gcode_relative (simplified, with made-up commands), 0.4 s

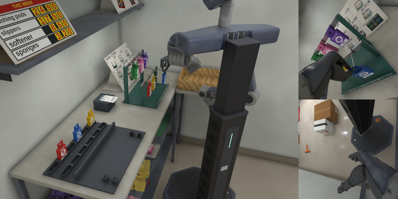R 147 -229 -22, -10 -90 -43, -49 42 -76, 96, tips 15 -12 123, 21 106 124, 4 106 125, -13 107 122, -28 104 102. L 589 41 175, -12 23 -96, -56 -82 -13, 0, tips 15 -39 124, 17 -52 125, 7 -45 63, -10 -43 56, -22 -42 51. Base. Camera -965 815 944, 79 -33 -51, -38 -92 1

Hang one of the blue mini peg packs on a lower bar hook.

T2 G91 G1 X16.7 Y20.6 Z-4.5 A0.0 B0.0 C0.0 S0.1
